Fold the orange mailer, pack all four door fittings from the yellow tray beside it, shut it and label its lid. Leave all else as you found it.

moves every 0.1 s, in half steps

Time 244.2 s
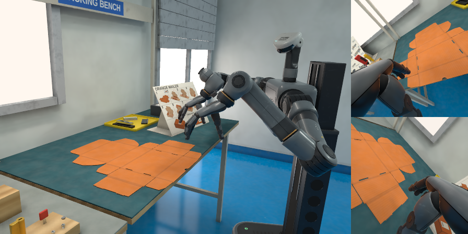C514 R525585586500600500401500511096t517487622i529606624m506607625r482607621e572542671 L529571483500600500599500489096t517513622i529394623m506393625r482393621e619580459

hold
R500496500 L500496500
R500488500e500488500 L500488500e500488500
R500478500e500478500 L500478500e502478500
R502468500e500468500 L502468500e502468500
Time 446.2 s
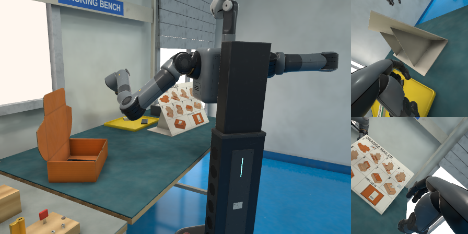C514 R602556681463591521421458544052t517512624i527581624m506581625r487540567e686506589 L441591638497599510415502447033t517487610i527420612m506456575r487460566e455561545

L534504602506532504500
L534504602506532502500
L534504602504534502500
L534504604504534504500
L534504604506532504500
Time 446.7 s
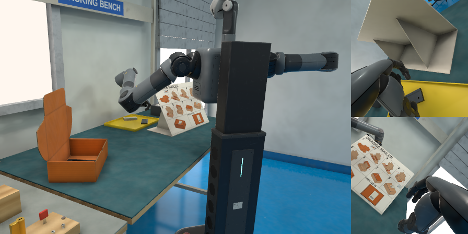C514 R602556681463591521421458544052t517512624i527581624m506581625r487540567e686506589 L450592666498599514403501476033t517487610i527420612m506456575r487460566e449559574

L534504602506532504500
L531504594504530504500
L520502559504518502500
hold
L500498498
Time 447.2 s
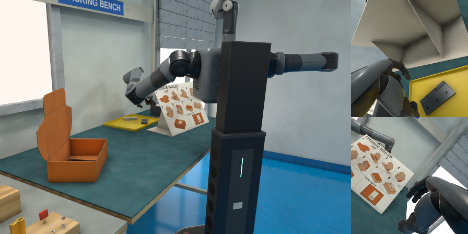C514 R602557681463591520421458544052t517512624i527581624m506581625r487540567e686506589 L456593686499599517400500497033t517487610i527420612m506456575r487460566e452555596

hold
hold
hold
L500502502
hold
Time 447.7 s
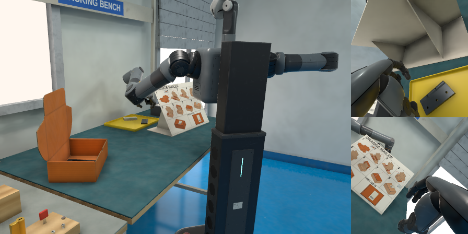C514 R602556681463591520421458544052t517512624i527581624m506581625r487540567e686506589 L456593686499598517400500496033t517487610i527420612m506456575r487460566e452555596

hold
L500500500
hold
hold
L496534494
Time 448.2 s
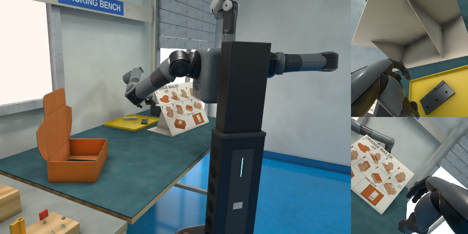C514 R602556681463591520421458544052t517512624i527581624m506581625r487540567e686506589 L456593686499598518400500496033t517487610i527420612m506456575r487460566e452555596

L491570487500498500500
L489582485500496500500
L491576489500496500500
L495562492
L498542496
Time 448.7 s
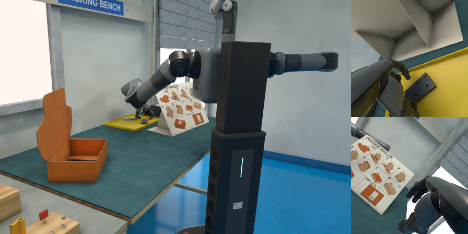C514 R602556681463591521421458544052t517512624i527581624m506581625r487540567e686506589 L454611683499599517400500494033t517487610i527420612m506456575r487460566e455560593

L500530498
L500524500
L500516498
Li500499501
Lt501500500
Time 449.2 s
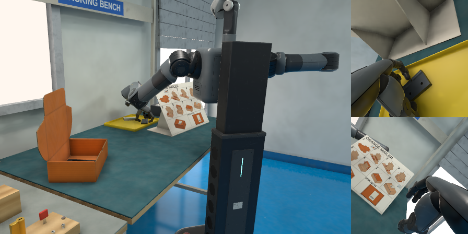C514 R602556680463591521421458544052t517512624i527581624m506581625r487540567e686506589 L454616682499598518400500494033t517487610i527421610m506456575r487460566e456561594

Li500498502
Lt501497498i500503499
Lt501495498i500505499
hold
Lt500495499i500505500
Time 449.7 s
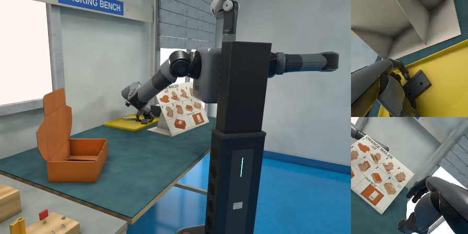C514 R602556681463591521421458544052t517512624i527581624m506581625r487540567e686506589 L454617682499598517400500494027t517484608i527424608m506456575r487460566e456561594

Lt500498500i500505501
Lt500501500
Lt500499500i500501501
Lt501493499i500505499m500500497r500500498
Lt501488497i499509497r500500497
Lt501488497i499510497m500500497r500500497
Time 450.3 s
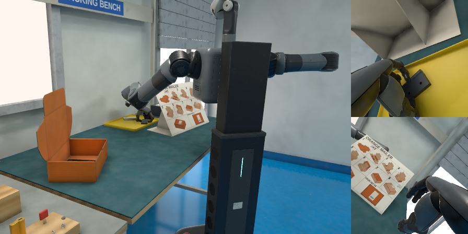C514 R602556681463591521421458544052t517512624i527581624m506581625r487540567e686506589 L454617682499598517400500494023t517481607i526427607m506456573r487460565e456561594

Lt501488497i499511497m500500497r500500497
L498506500t502488498m500500497r500500497
Lm500500497r500500497
Lm500500497r500500497
hold
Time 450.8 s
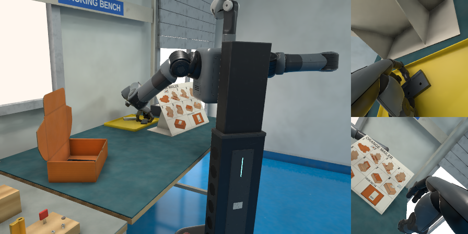C514 R602556681463591521421458544052t517512624i527581624m506581625r487540567e686506589 L454617682499598517400500494022t516480607i526428607m506456568r487460560e456561594

L498504500m500500497r500499498
L498496500
L498480500
L498442500t502490498i499509498m500499498r500499499
L498412494500498500500t503494498i500505499r500499498
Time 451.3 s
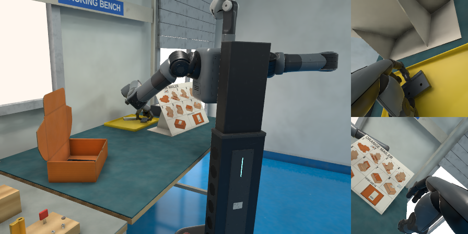C514 R602556681463591520421458544052t517512624i527581624m506581625r487540567e686506589 L453614682499599517400500494022t516480608i526428608m506456565r487459558e455560593

L494406474500492500500t503495498
L487418453498486498500t502493498i499506498r500499499
L477448428498478496500t501492498i499508498
L469476408496470496500t501491497i499509497
L468490398496468496500t502489497i499510496
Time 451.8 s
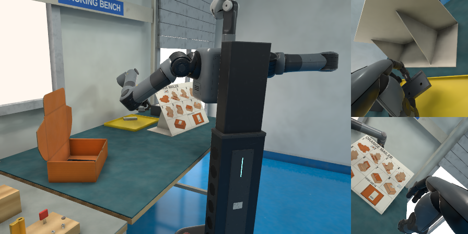C514 R602556681463591520421458544052t517512624i527581624m506581625r487540567e686506589 L449594667497599516403501477023t517480608i526428609m506455564r486457556e449559574

L468492396496468494500t502488497i499511496
L468494398496468494500
L469494400496468496500t503487496i499512496
L469496400496466496500
L468496398494468496500e539502409
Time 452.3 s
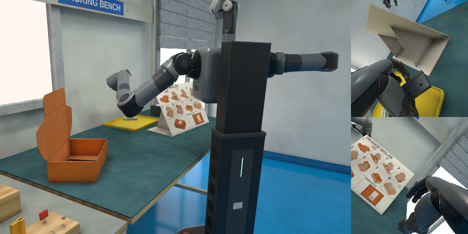C514 R602556681463591520421458544052t517512624i527581624m506581625r487540567e686506589 L440592639496599512415503448022t516480608i526428608m506455564r486457556e454559544

L468494398494468496500
L469494400496468496500
L469494400496468496500
L469494400496468496500
L469496400494468496500
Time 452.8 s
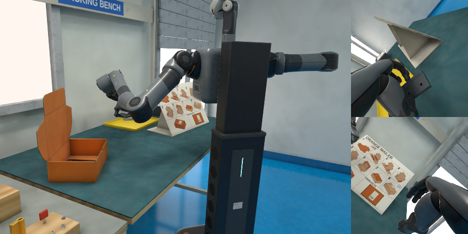C514 R602556681463591520421458544052t517512624i527581624m506581625r487540567e686506589 L432590611497600508435504424022t516480608i526428608m506455564r486457556e468559523

L469496400494468496500
L468494398496468496500
L469494400496468496500
L469494400496468496500
L468494398496468498500
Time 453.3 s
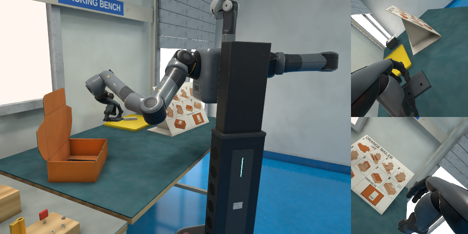C514 R602556681463591520421458544052t517512624i527581624m506581625r487540567e686506589 L423588582499600503462502408022t516480608i526428608m506455564r486457556e483556510

L470494398496470498500
L475496400496472498500
L479498399496476502500
L482500395498482504500
L486500395498486506500
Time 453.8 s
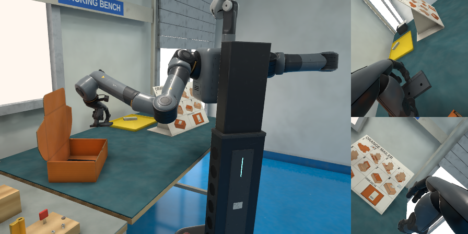C514 R602556681463591520421458544052t517512624i527581624m506581625r487540567e686506589 L416587554497600501485500401022t516480608i526428608m506455564r486457556e494553504

L488502395498488506500
L488502395500488506500
L488502397501488508500e520502499
L488502395499490508500e513512507
L490502396499490508500
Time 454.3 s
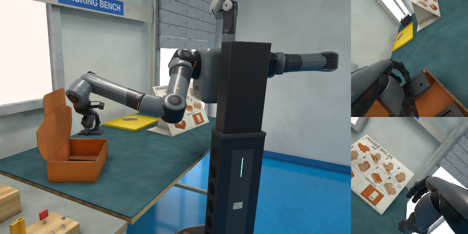C514 R602556681463591520421458544052t517512624i527581624m506581625r487540567e686506589 L413588524491600500497500400022t516480608i526428608m506455564r486457556e500552503

L490504396499490508500
L490502394499490508500
L488502395499490508500
L489502403498490506500
L494500440498494504500
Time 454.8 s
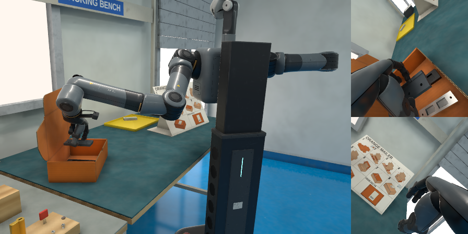C514 R602556681463591520421458544052t517512624i527581624m506581625r487540567e686506589 L410589495484599499506500400022t516480608i526428608m506455564r486457556e498548500

hold
hold
hold
hold
hold
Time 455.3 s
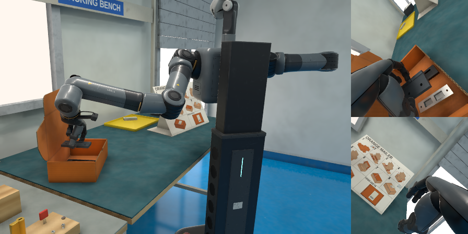C514 R602556681463591520421458544052t517512624i527581624m506581625r487540567e686506589 L410589493483598498507500400022t516480608i526428608m506455564r486457556e498548500

L500500498
L500498498
hold
hold
hold
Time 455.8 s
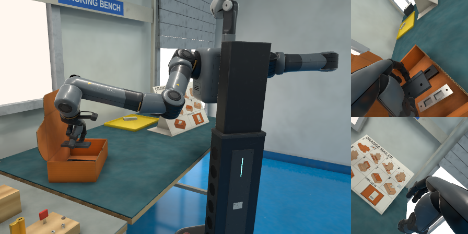C514 R602556681463591520421458544052t517512624i527581624m506581625r487540567e686506589 L410589493483599498507500400022t516480608i526428608m506455564r486457556e498547500

L500532500500498500500
L500564500
L500574500
L500570500500498500500
L502560500
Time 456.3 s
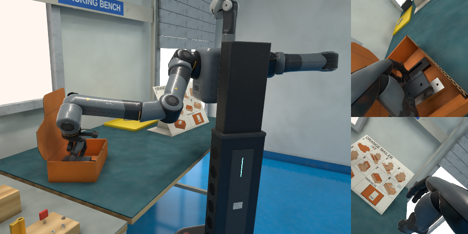C514 R602556681463591520421458544052t517512624i527581624m506581625r487540567e686506589 L410605493483599499509500400022t516480608i526428608m506455564r486457556e497552503

L502544500
L500534500
L500528500t504487496
L500516500
L500504500
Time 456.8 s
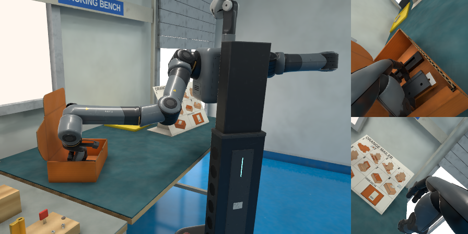C514 R602556681463591521421458544052t517512624i527581624m506581625r487540567e686506589 L410613492483599498509500400022t517480608i526428608m506455564r486457556e496555505

hold
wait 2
Lt502490497i499509497
L500500500t501497499i500503499
Lt500501500i500499500
Lt500502500i500499500
